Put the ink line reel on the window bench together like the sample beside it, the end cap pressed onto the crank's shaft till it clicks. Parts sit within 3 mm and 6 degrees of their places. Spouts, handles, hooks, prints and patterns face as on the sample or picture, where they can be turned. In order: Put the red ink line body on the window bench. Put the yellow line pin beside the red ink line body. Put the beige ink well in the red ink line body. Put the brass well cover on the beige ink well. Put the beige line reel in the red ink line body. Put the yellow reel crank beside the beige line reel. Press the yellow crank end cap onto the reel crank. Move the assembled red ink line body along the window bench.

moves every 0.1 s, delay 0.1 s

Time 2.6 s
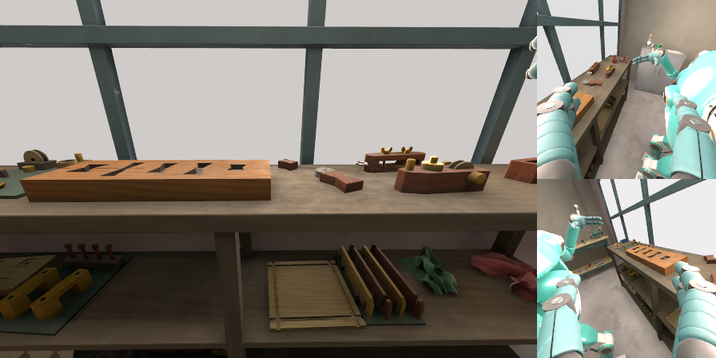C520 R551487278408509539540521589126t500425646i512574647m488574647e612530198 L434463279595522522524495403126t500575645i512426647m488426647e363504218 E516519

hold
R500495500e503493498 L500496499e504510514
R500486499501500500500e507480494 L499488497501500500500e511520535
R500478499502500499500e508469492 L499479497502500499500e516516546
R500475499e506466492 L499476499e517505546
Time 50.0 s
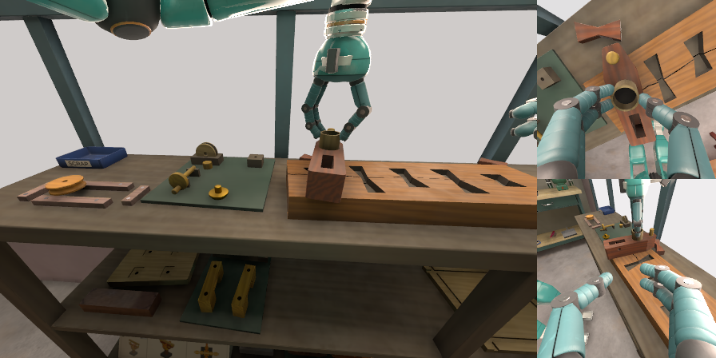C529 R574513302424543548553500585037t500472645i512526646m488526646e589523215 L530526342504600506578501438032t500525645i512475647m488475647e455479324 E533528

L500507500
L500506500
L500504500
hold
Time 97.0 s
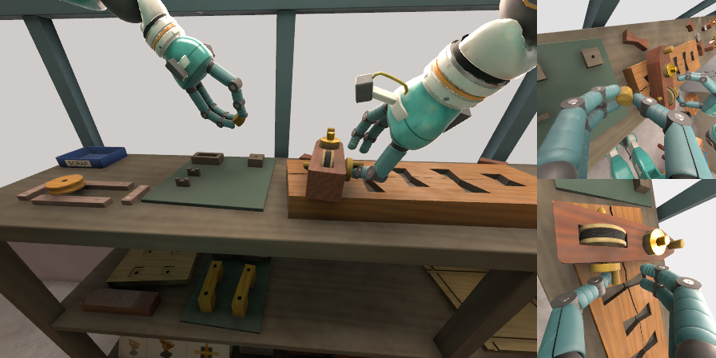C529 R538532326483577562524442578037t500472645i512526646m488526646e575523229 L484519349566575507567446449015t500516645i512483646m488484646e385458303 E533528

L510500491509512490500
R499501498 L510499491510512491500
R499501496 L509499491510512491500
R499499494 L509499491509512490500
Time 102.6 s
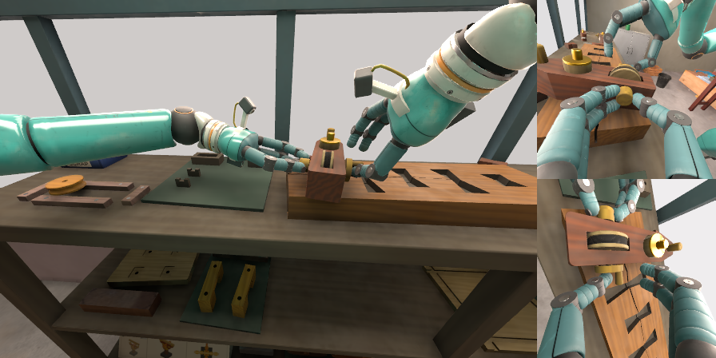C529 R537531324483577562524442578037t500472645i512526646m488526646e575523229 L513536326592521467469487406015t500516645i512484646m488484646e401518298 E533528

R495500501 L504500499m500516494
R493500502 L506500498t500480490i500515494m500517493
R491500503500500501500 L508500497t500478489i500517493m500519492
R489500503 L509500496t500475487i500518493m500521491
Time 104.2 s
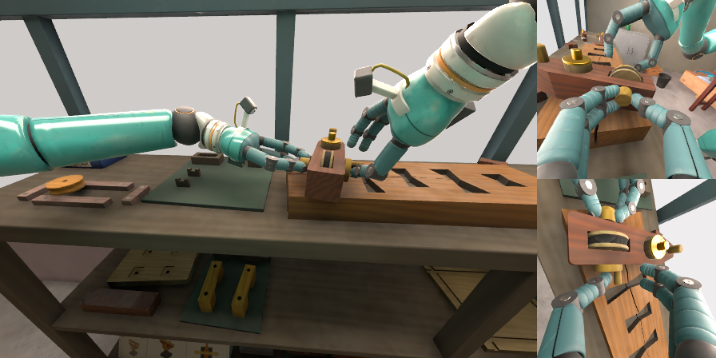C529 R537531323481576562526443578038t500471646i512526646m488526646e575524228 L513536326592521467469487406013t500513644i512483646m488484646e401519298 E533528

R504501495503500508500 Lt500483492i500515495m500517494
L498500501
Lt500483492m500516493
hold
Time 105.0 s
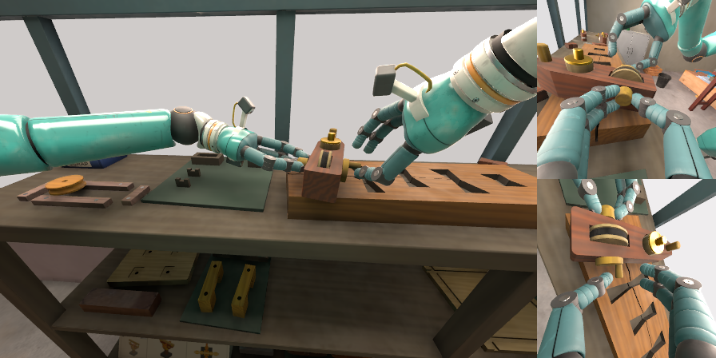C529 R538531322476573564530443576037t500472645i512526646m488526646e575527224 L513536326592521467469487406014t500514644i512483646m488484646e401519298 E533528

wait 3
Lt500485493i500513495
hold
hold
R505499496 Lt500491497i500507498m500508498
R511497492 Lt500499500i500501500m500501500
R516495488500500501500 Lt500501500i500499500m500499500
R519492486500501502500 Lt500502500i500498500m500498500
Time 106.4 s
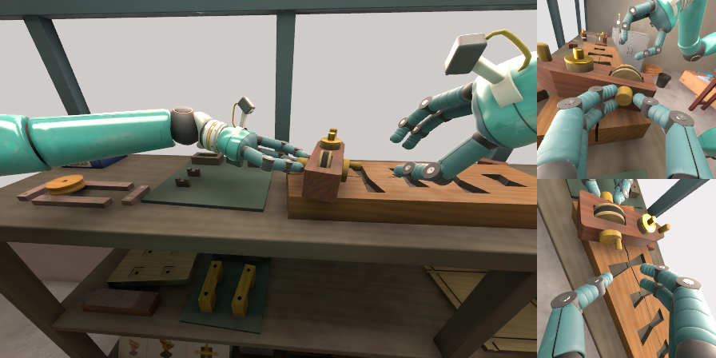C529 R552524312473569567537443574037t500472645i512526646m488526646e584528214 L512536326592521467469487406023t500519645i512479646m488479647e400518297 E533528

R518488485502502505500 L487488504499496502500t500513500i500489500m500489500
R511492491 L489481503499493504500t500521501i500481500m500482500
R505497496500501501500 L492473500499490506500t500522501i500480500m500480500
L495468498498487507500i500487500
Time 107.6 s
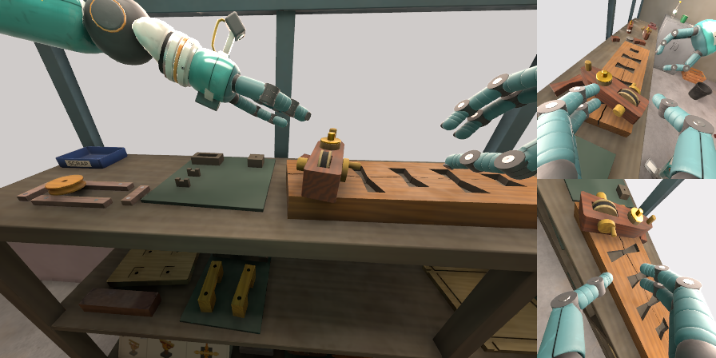C529 R559519306471566569542444571037t500472645i512526646m488526646e587529210 L508515326589545509520479404073t500545646i512456647m488456647e385468305 E533528

L507499497499489506500e506512505
L509500497498486508500e510526508
L510498498498483508500e516529512
L510499498497483508500e523529515
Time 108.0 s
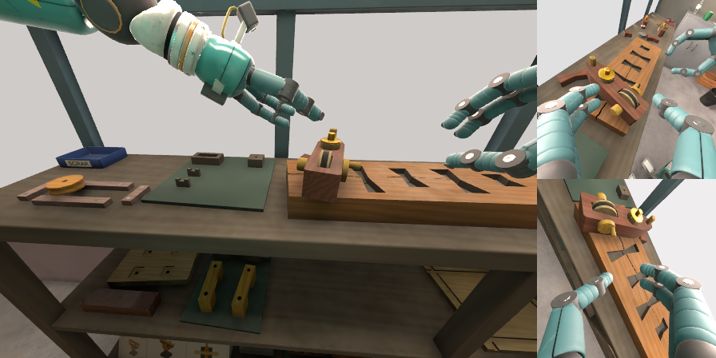C529 R559519306471566569542444571037t500472645i512526646m488526646e587529210 L511515325581554523539480410073t500545646i512456647m488456647e390477308 E533528

L510498498498484508500e530525517
L509500497498484508500
L509500497498484508500
L510499497498484509500
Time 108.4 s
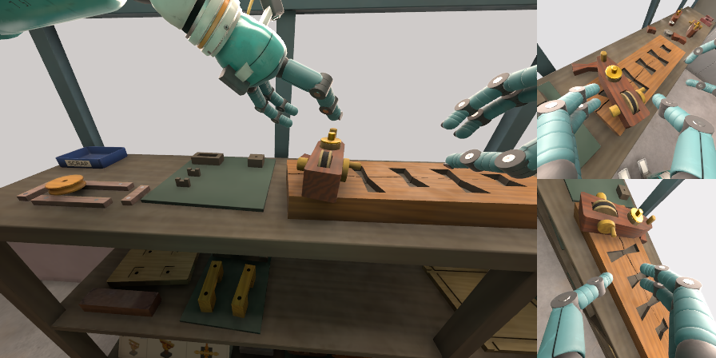C529 R559520306471566569542444571037t500472645i512526646m488526646e587529210 L515514324567563539562483423073t500546646i512456647m488456647e405486316 E533528

L510500496497484509500
L510501497497484509500e551501515
L510500497498484509500e551496513
L510500497498484509500e551497509
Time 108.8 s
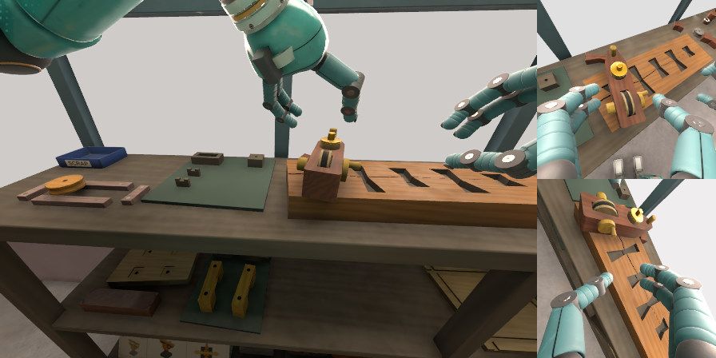C529 R559519306471566569542444571037t500472645i512526646m488526646e587529210 L519514323547572551580490441073t500546646i512456647m488456647e427488323 E533528

L510503498497484509500e547494506
L510507501498486508500e540489504
L509515505499490506500e524490502
L507522507499495503500e510493501
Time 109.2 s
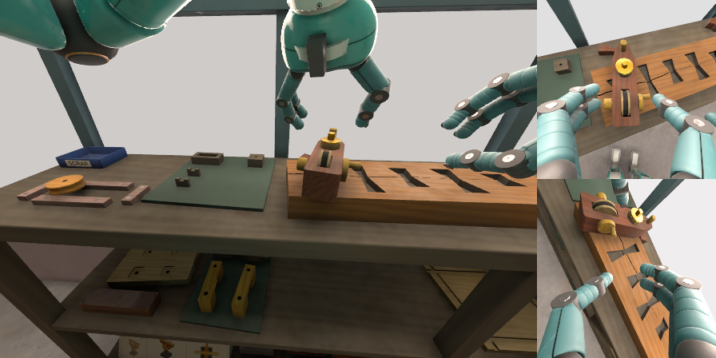C529 R559519306471566569542444571037t500472645i512526646m488526646e587529210 L523516323526578557591499460073t500546646i512456647m488456647e443484324 E533528

L505520508e501494501
L502516507e498498501
L501508504500500500500e499501500
Le500501499
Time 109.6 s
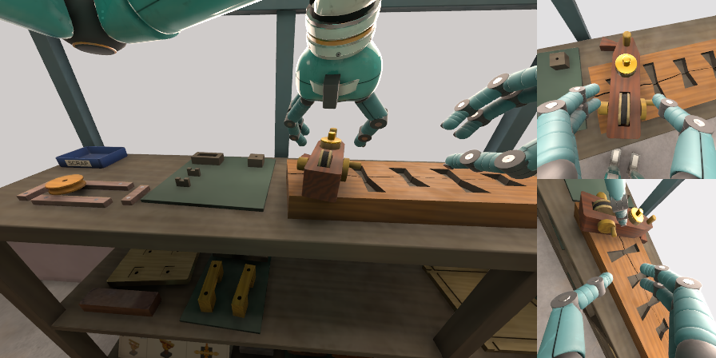C529 R559519306471566569542444571037t500472645i512526646m488526646e587529210 L525524326523579557593501462073t500546646i512456647m488456647e444483325 E533528

hold
hold
hold
hold
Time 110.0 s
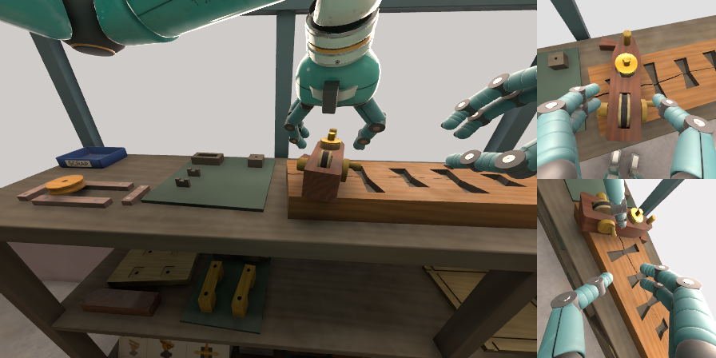C529 R559520306471566569542444571037t500472645i512526646m488526646e587529210 L525524326523579557593501462073t500546646i512456647m488456647e443483324 E533528

L502505505
L503510510
L504514513500499500500
L504515514500499499500
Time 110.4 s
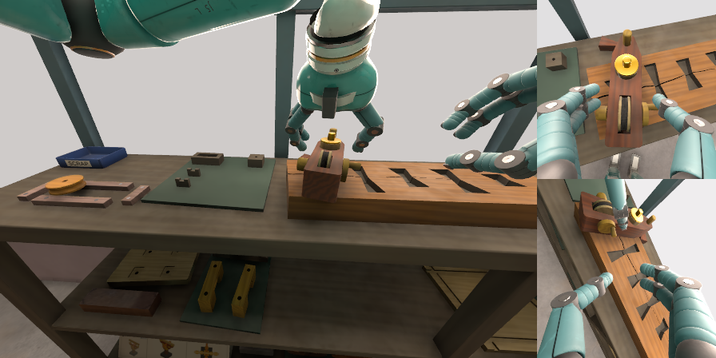C529 R559520306471566569542444571037t500472645i512526646m488526646e587529210 L526527329523579557593501463073t500546646i512456647m488456647e443485324 E533528

L505515512
L504513511
L503511509
L503509507
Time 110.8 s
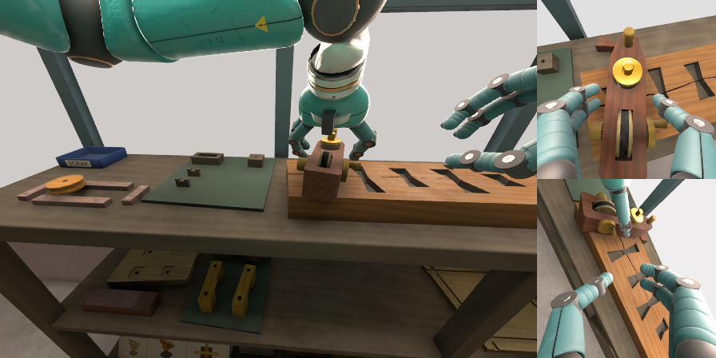C529 R559520306471566569542444571037t500472645i512526646m488526646e587529210 L528534334523579557593500463073t500546646i512456647m488456647e443488324 E533528

L502506504
hold
hold
Lt500496500i500504500m500504500
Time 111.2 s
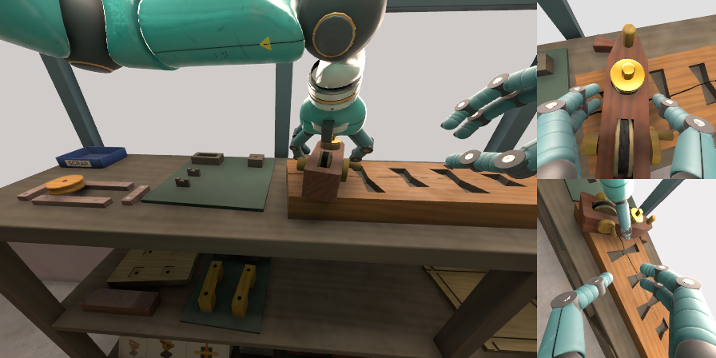C529 R559520306471566569542444571037t500472645i512526646m488526646e587529210 L528536335523579557593500463073t500545646i512456647m488456647e443488323 E533528

Li500505500m500505500
Lt500496500i500505500m500505500
Lt500496500i500505500m500505500
Lt500495500i500505500m500505500
Lt500495500i500505500m500505500
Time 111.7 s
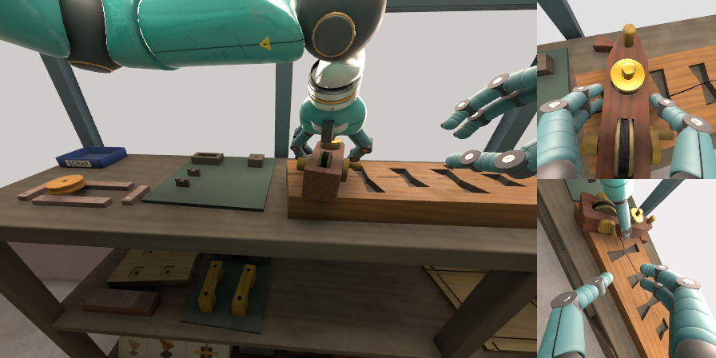C529 R559520306471566569542444571037t500472645i512526646m488526646e587529210 L528536335523579557593500463062t500540646i512462647m488462647e443488323 E533528

Lt500495500i500505500m500505500
Lt500495500i500505500m500505500
Lt500495500i500501500m500500499
Lt500494498i500504499m500504499
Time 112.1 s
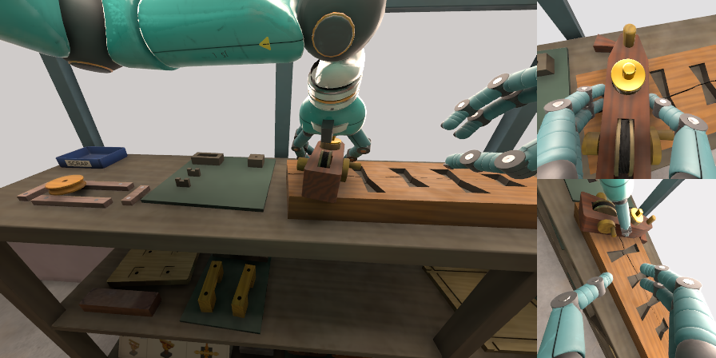C529 R559520306471566569542444571037t500472645i512526646m488526646e587529210 L528536335523579557593500463053t500535646i512465647m488465646e443488323 E533528

Lt500483495i500513497m500514497
Lt500472491i500523495m500523495
Lt500470490i500524494m500525494
Lt500469490i500525494m500525494
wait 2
R507500499500499500500 L500494499t500470489
R513500497 L500488499
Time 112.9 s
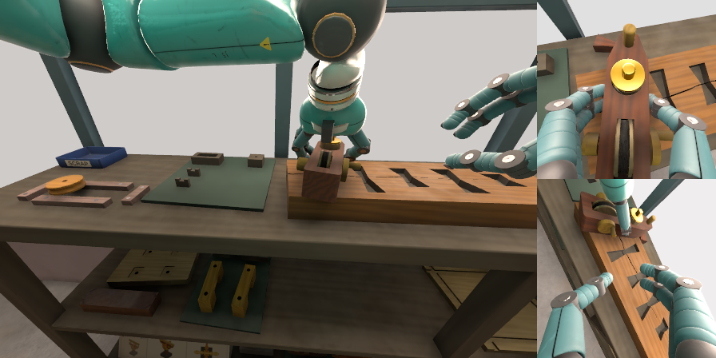C529 R560520306471566569542444572037t500472645i512526646m488526646e587529209 L528535335523579557593500463049t500533645i512467646m488467646e443488323 E533528

R519500496500498500500 L503483499
R522500496500498500500 L507483497500499500500
R524500496500498500500 L513488495
R524500495500498500500 L518493494500498500500
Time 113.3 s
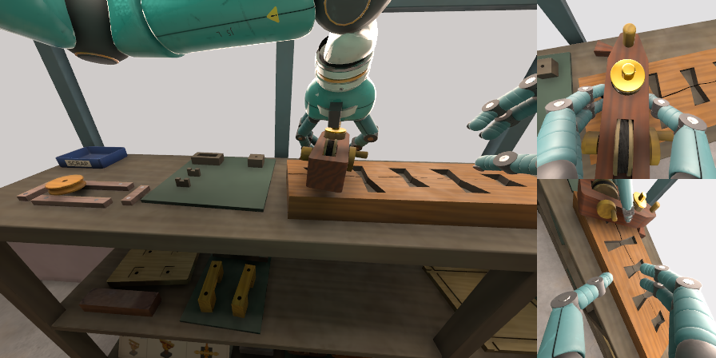C529 R569519304469566568540444573037t500472645i512526646m488526646e591527206 L531529334522579557593500464049t500533645i512467646m488466646e447486324 E533528

R524500495500498500500 L521497493500497500500
R523500496500498500500 L523498492500497500500
R519500497500498500500 L523498491500497500500
R514500497 L522498492500497499500
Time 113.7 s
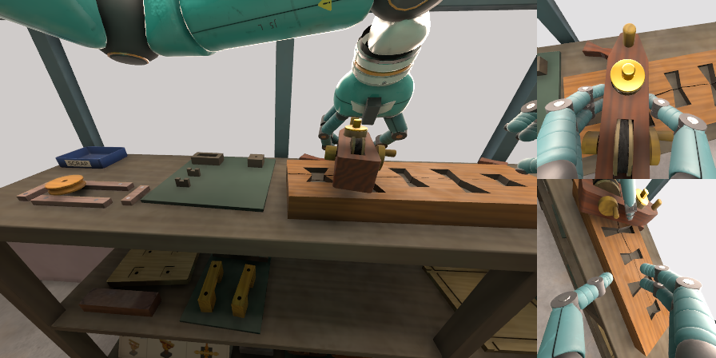C529 R578520302466566567538444574037t500472645i512526646m488526646e595525203 L541529331519579558595500468049t500533645i512467646m488466646e458486322 E533528

R507500498 L519498493500498499500
L514499494500498500500
L507499497
hold
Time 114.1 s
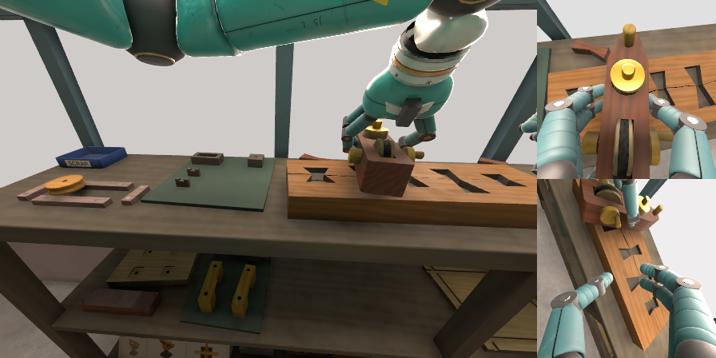C529 R580520302466566567538444574037t500472645i512526646m488526646e595524202 L547529329518579559596500471049t500533645i512467646m488466646e466486320 E533528

hold
hold
L500499499
B501498500
B502495500
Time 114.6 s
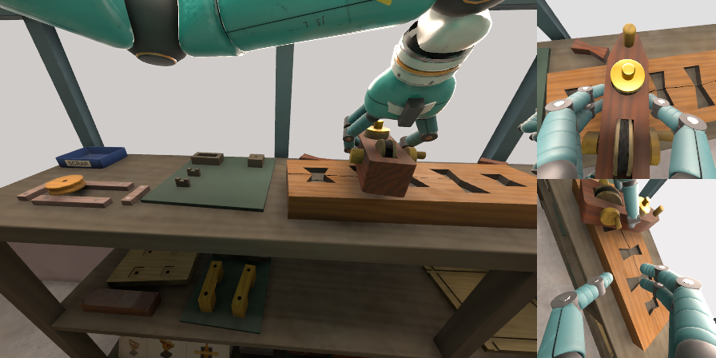C529 R580520302466566567538444574037t500472645i512526646m488526646e596524202 L547529329518579559596500471049t500533645i512467646m488466646e466486320 E533528

B504492501
B506489501
R501500500 B508485501
B509482501
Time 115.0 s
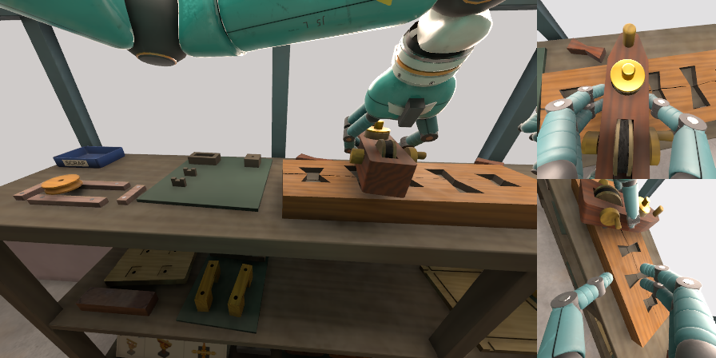C529 R580520302466566567537444574037t500472645i512526646m488526646e597524202 L547529329518579559596500471049t500533645i512467646m488466646e467486320 E533528

B511479501
B512476501
B514474502
B515471502
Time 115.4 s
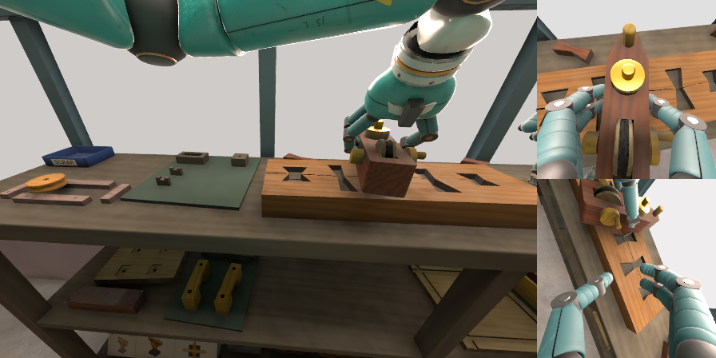C529 R580519302466566567538444574037t500472645i512526646m488526646e597524202 L547529329518579559596500471049t500533645i512467646m488466646e467486320 E533528

B516469502
B517467502
B518466502
B518465502
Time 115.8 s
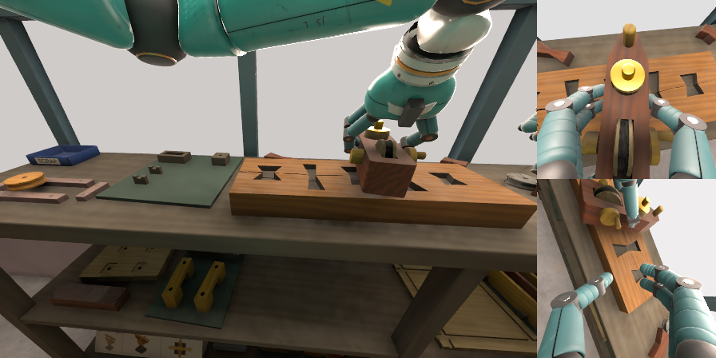C529 R580519302466566567538444574037t500472645i512526646m488526646e595524202 L547529329518579559596500471049t500533645i512467646m488466646e466486320 E533528

B519463502
B520462502
B520461502
B520461503
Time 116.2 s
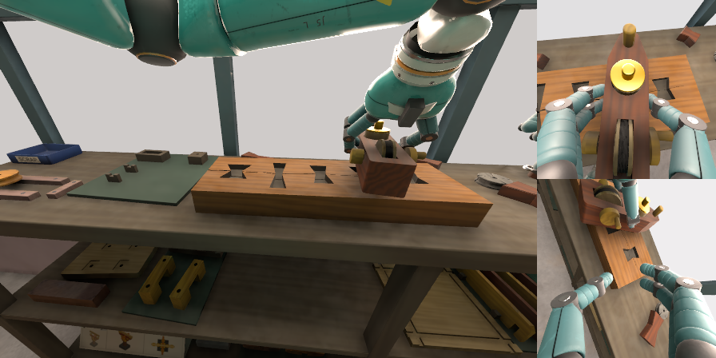C529 R580520302466566567538444574037t500472645i512526646m488526646e598524202 L547529329518579559596500471049t500533645i512467646m488466646e468486319 E533528

B520462503
B519462502
B519463502
B519463502
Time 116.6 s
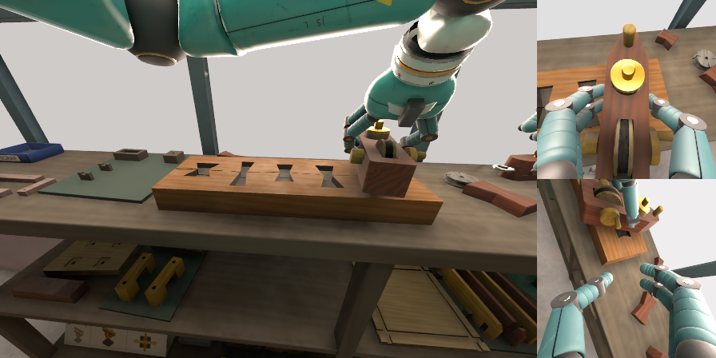C529 R580520302466566567538444574037t500472645i512526646m488526646e595524202 L547529329518579559596500471049t500533645i512467646m488466646e466486320 E533528

B519464502
B518466502
B516468502
B515470502
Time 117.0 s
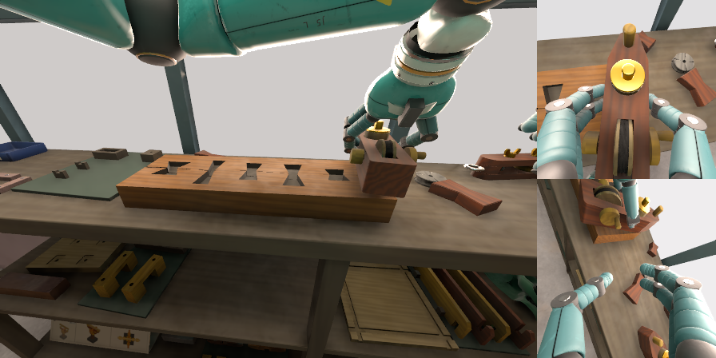C529 R580520302466566567538444574037t500472645i512526646m488526646e597524202 L547529329518579559596500471049t500533645i512467646m488466646e467486319 E533528

B514473502
B513475502
B512477501
B511480501
